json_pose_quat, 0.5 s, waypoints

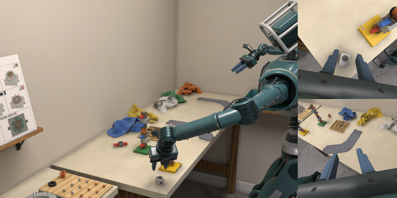R 358 -331 1147, 63 53 -57, 64 -77 -1, 43. L 456 544 896, 33 -39 -86, -76 -65 0, 41. Base. Camera -115 1796 1605, 42 -86 -29, -90 -44 0
{"right": {"position": [0.358, -0.331, 1.147], "rotation": [0.161, -0.833, -0.302, -0.434], "gripper": 0.043}, "left": {"position": [0.456, 0.544, 0.896], "rotation": [0.112, 0.876, -0.404, 0.240], "gripper": 0.041}, "base": [0.000, 0.000, 0.000]}

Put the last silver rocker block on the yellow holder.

{"left": {"position": [0.455, 0.546, 0.841], "rotation": [0.109, 0.872, -0.413, 0.238]}}
